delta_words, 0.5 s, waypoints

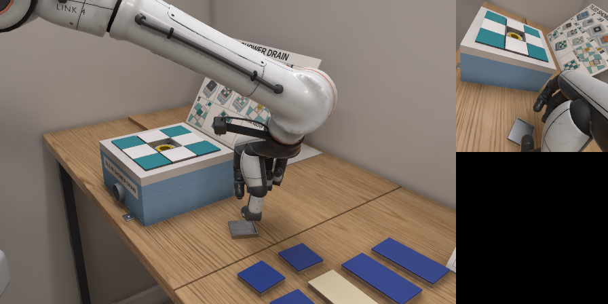R 33 438 718, -14 99 -3, -15 1 99, 30, tips 23 31 157, 23 102 158, 8 61 106, -14 57 94, -30 56 85. Base. Camera 492, 0 41 91, 100 -1 0

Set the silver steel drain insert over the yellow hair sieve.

R left 5 down 52 near 2 tipaway 0 close 1t500500500i500500500m500500499r500500500l500500500 B500500500
